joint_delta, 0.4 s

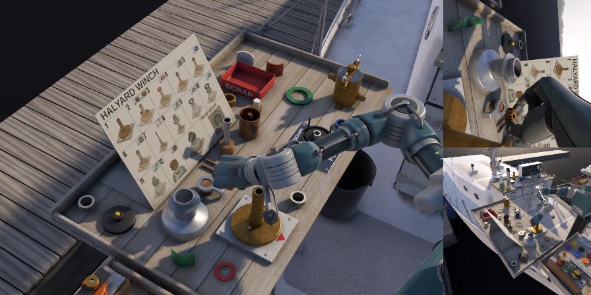R joints 89 32 -90 110 41 -75 27, 595 -22 127, 42 -41 -81, 70 71 0, 11, tips 16 29 124, 15 63 126, 7 45 63, -10 43 56, -22 42 51. Torso joints 661. Base. Camera 7 580 1094, 50 -49 -71, -69 -72 1

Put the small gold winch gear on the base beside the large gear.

R467435467582435372645489t500514496i502485496m500500500r500500500l501500501 T501 B500500500
